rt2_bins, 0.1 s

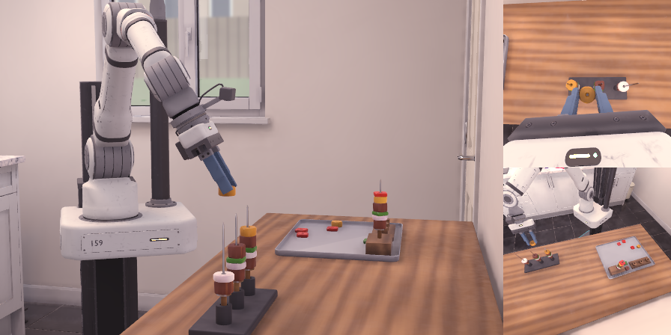R 688 179 237, 19 46 -87, 92 -40 -1, 31. Base. Camera 1973 -102 432, -96 25 -12, 25 97 0

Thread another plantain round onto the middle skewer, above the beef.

0 133 123 127 129 127 125 187 128 128 128
